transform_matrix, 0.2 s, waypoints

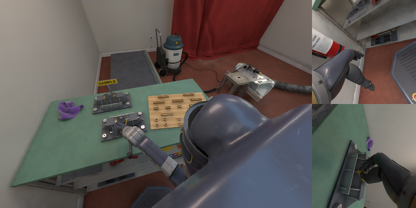R 490 -162 968, 48 -45 -75, 73 68 7, 0, tips 15 39 124, 24 53 125, 5 53 125, -10 43 56, -22 42 51. L 91 271 616, 0 0 -100, -100 0 0, 96, tips 15 12 123, 21 -106 124, 4 -106 125, -13 -107 122, -28 -104 102. Base. Head -45 48. Camera 87 -55 1605, 48 -47 -74, -70 -71 0
right matrix: -0.476 0.734 0.485 0.490 0.588 0.675 -0.445 -0.162 -0.654 0.073 -0.753 0.968; gripper: 0.000; thumb: 0.015 0.039 0.124; index: 0.024 0.053 0.125; middle: 0.005 0.053 0.125; ring: -0.010 0.043 0.056; little: -0.022 0.042 0.051
left matrix: 0.000 -1.000 0.000 0.091 -1.000 0.000 -0.002 0.271 0.002 0.000 -1.000 0.616; gripper: 0.096; thumb: 0.015 0.012 0.123; index: 0.021 -0.106 0.124; middle: 0.004 -0.106 0.125; ring: -0.013 -0.107 0.122; little: -0.028 -0.104 0.102
base: 0.000 0.000 0.000
head: -0.781 0.836

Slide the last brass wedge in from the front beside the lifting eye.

right matrix: -0.545 0.646 0.534 0.484 0.525 0.760 -0.384 -0.168 -0.654 0.071 -0.753 0.968; gripper: 0.001; thumb: 0.016 0.056 0.117; index: 0.022 0.045 0.122; middle: 0.006 0.045 0.121; ring: -0.010 0.043 0.055; little: -0.021 0.041 0.051
left matrix: 0.001 -1.000 0.000 0.091 -1.000 -0.001 -0.002 0.271 0.002 0.000 -1.000 0.616
base: 0.000 0.001 0.000
head: -0.776 0.836
